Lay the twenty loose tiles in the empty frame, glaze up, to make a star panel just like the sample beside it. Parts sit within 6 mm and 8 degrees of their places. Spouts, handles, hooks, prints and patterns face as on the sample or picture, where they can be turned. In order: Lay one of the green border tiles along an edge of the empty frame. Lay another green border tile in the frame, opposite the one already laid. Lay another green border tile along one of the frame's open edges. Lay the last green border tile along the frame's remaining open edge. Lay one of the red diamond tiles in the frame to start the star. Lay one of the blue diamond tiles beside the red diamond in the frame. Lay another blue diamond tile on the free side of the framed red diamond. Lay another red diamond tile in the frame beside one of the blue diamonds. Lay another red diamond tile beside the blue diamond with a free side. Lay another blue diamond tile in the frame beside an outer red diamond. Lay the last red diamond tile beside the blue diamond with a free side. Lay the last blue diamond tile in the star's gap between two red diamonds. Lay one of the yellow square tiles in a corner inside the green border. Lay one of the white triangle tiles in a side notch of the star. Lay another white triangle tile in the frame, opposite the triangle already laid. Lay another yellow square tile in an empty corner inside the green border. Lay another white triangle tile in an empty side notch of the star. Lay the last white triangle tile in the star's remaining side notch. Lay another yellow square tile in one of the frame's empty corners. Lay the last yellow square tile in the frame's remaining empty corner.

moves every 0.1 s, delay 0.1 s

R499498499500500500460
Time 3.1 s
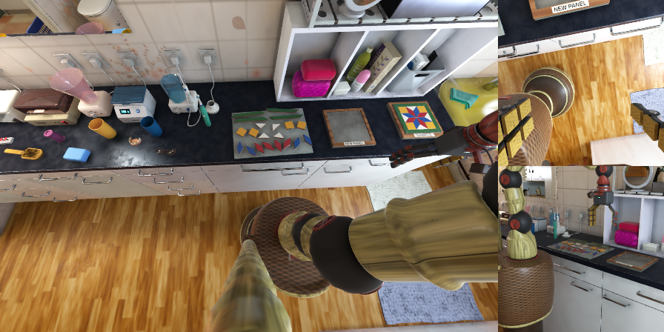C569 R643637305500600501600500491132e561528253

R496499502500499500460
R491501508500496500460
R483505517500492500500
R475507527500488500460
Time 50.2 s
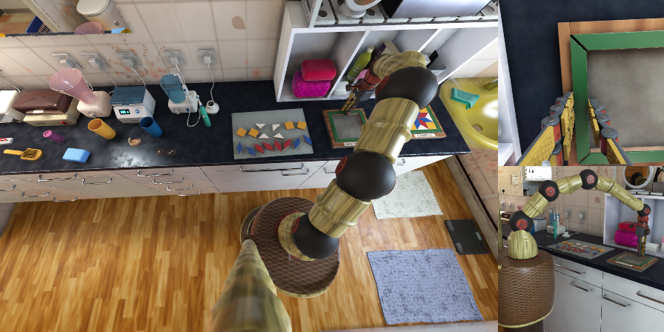C569 R638695410500600501507501400022e593578326

hold
R499494499
R498490498500500500516
R492486496501501500500
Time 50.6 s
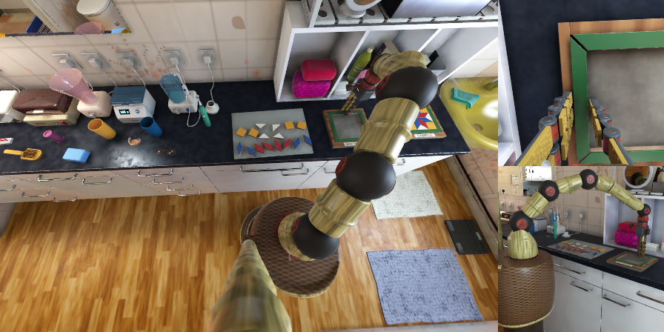C569 R638694410500600501507501400025e593578325

R483485491
R471487485500502500500
R461489480499503500500
R452493476499505500500
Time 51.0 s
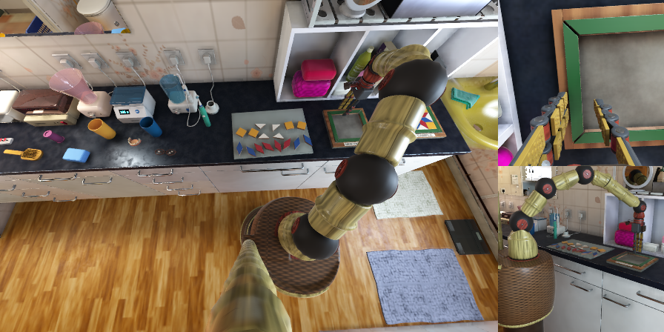C569 R630689406500600501505501400041e589571322

R449495475500505500500
R448497474500505501500
R448498474500504501500
R447498474499504501500
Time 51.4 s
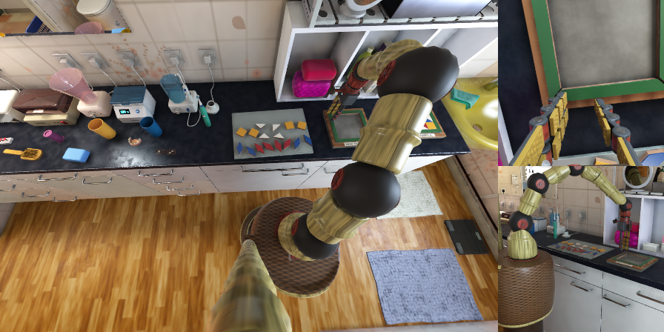C569 R611688396500600502498502400041e579560315

R447499474499505501500
R447498474499505501500
R448498474500505500500
R448498474500504500500
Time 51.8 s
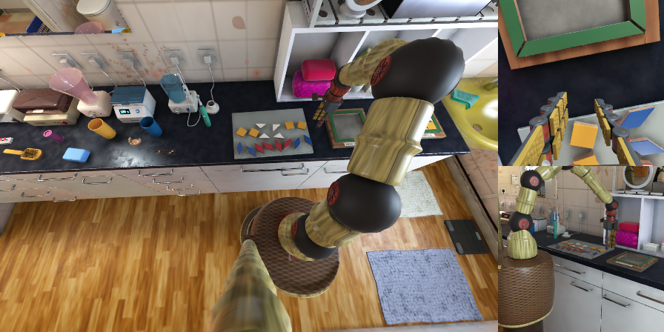C569 R590688386500600501492501400041e569552308

R448499474500504501500
R448499474499505501500
R449499474499505501500
R449499474499505501500
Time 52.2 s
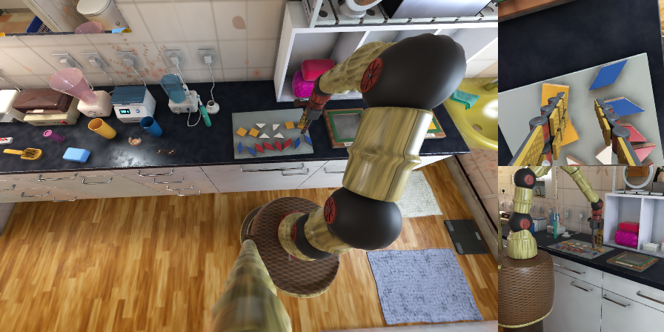C569 R569688376500600501485501401041e559547300

R449500474500504501500
R448501474500504501500
R449502474500505501500
R450504474499505501500
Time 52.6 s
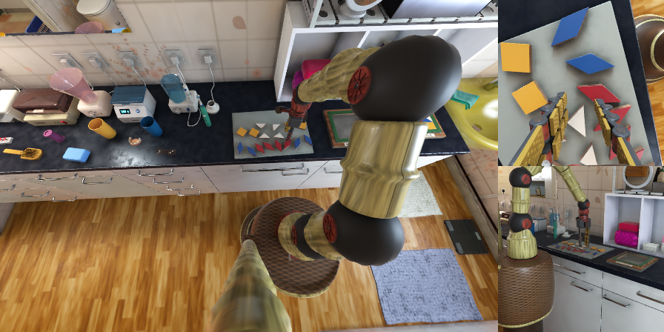C569 R549689366500600501479501402041e550543293

R453504476499504501500
R460504480500503501500
R468503484500503502500
R479502489
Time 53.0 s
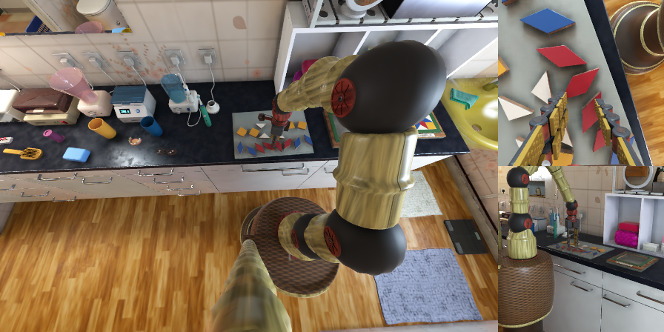C569 R531691357501600501474501404041e543542289

R488501493499501501500
hold
hold
R501499499
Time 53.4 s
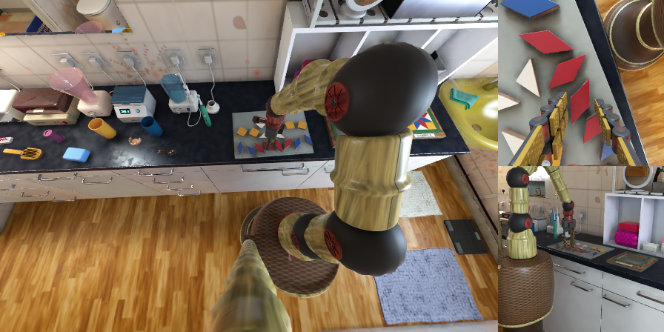C569 R526692354500600500472500404041e541542288

hold
hold
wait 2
R503498499
hold
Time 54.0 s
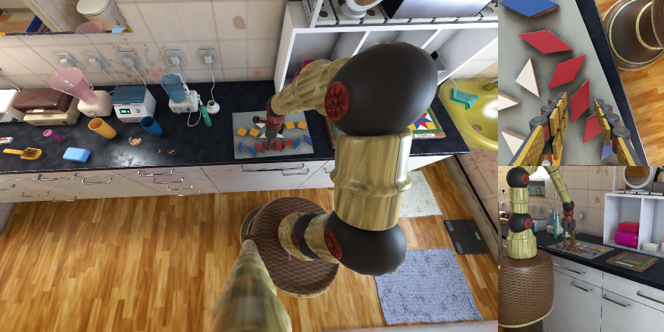C569 R526692354500600500472500404041e541542288

hold
hold
R501502499
R501505500501501500500
R501507499
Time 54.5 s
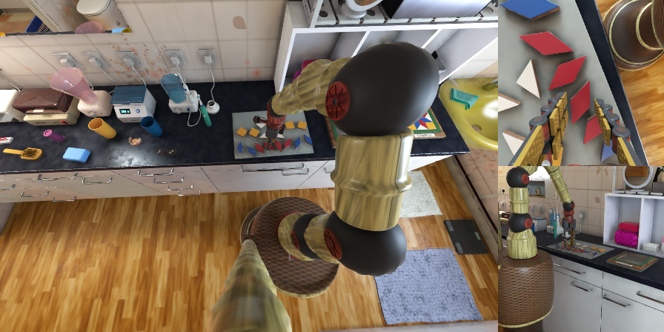C569 R527692355500600500472500404041e541542289

R501506499
R501505499
hold
R501500499
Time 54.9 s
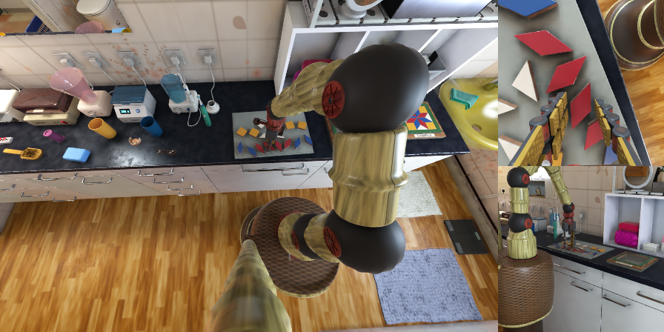C569 R527695354500600501471501404041e541543290

hold
R501499499500500500487
hold
hold
hold
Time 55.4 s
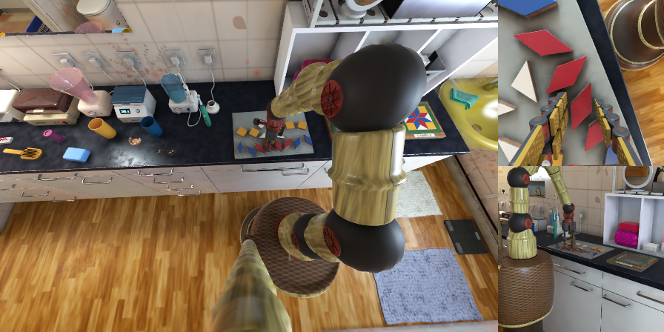C569 R527696355500600501471501404041e541543291

hold
hold
hold
hold
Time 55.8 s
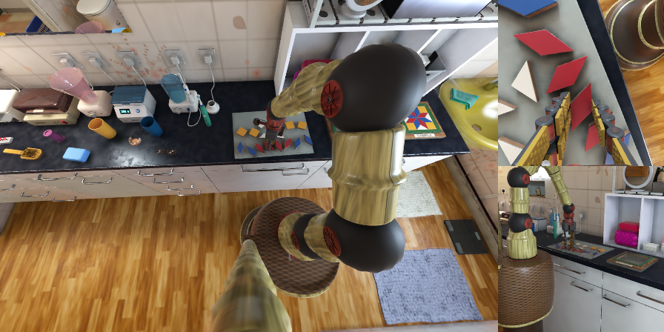C569 R527696355500600501471501404031e541543291

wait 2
R501493499
R502487499
R508482501500498500500
R517481503500495500500
R531483508500492500500
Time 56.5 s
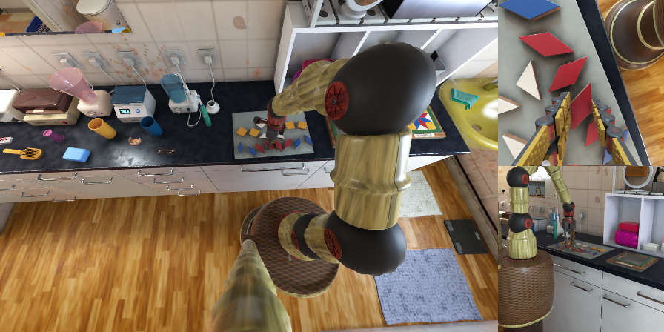C569 R528692355500600501472501404031e542542288

R543487512500489500500
R552491515500487500500
R557494516500486499500
R558497516500485499500
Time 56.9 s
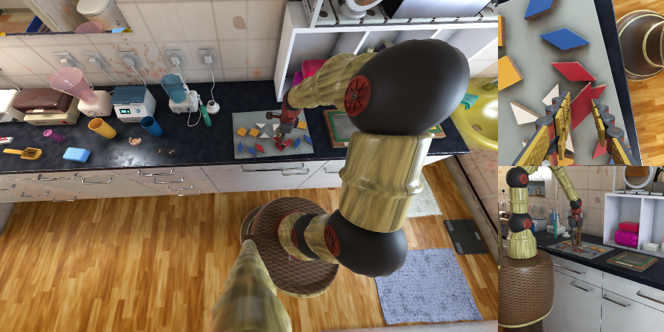C569 R543687360499600501486500401031e548540288

R558499516500484499500
R558499516501484499500
R558498516501485499500
R558498516501485499500
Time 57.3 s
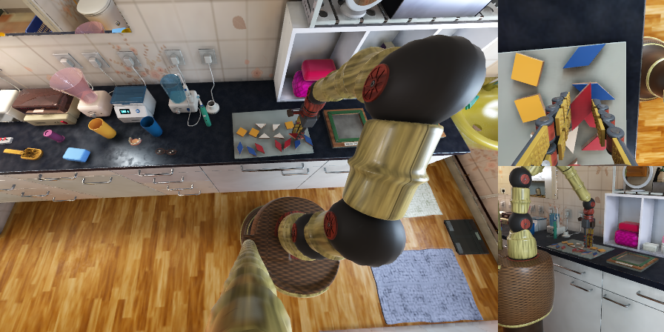C569 R566687367498600500507501400031e557543293

R558498517500485499500
R558499517500485499500
R558499517500485499500
R558499516501485498500
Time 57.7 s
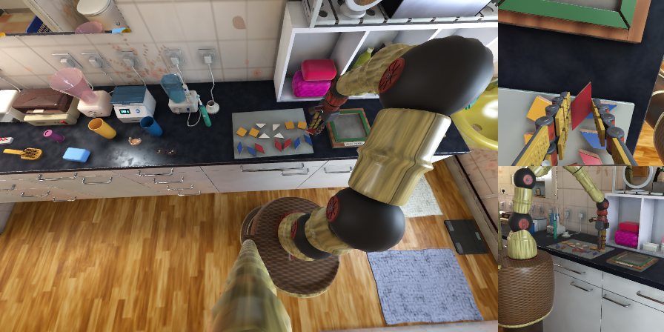C569 R588687374498600500527501404031e566546299

R557499516501485498500
R556499516501485499500
R556499517500484499500
R557501516500485499500
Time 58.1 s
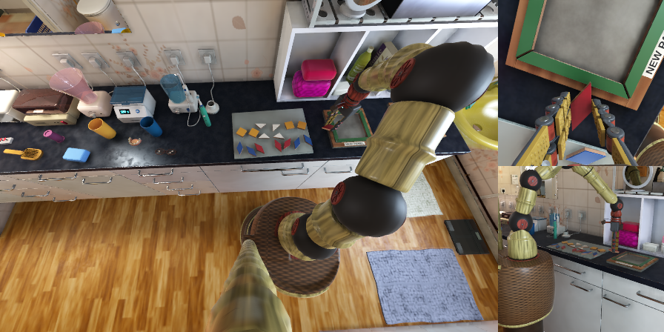C569 R611687381499600501547501412031e577552305

R557502517501485499500
R555503516501485499500
R551503515501486499500
R544503512501488498500
